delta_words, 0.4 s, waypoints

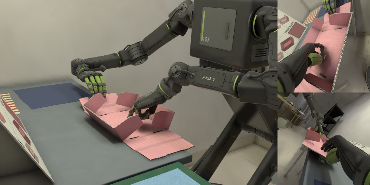R -137 404 1191, 34 74 -58, 38 -67 -64, 22, tips 15 27 124, 21 63 126, 4 64 126, -13 66 122, -28 68 109. L 35 429 979, -3 100 2, 98 3 -21, 0, tips 33 -78 94, 29 -110 122, 5 -40 64, -10 -37 58, -22 -38 55. Base. Camera 438, 1 31 95, 100 -3 0

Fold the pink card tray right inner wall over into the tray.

R left 1 up 1 away 1 tipaway 0 close 15t500507500i500489500m500490500r500492500l500492500 L right 2 down 7 near 1 tipnear 1 tipright 2t500499500i499506502m500500500r500500500l501500500 B500500500
